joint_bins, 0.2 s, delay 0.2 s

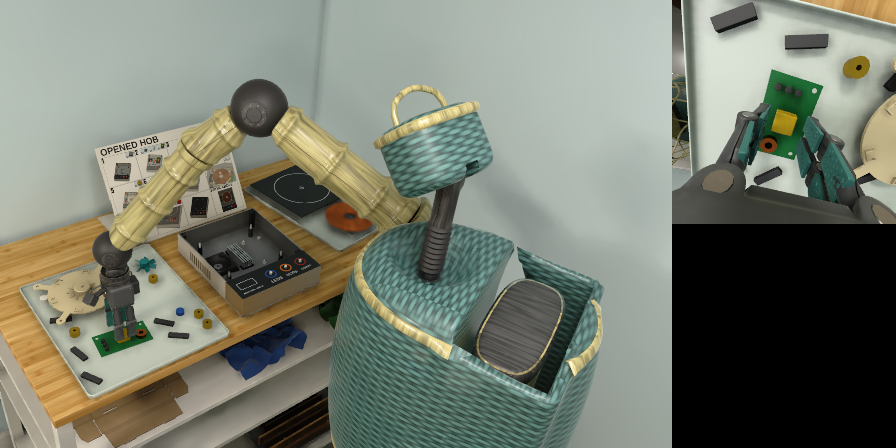R joints 127 -13 23 91 -18 -37 -27, 747 96 52, 0 0 -100, 90 -43 0, 46. Torso joints 684. Base. Camera -215 926 1233, 37 -74 -57, -86 -50 10

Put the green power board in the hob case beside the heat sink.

127 127 127 127 128 129 128 104 128 128 128 128
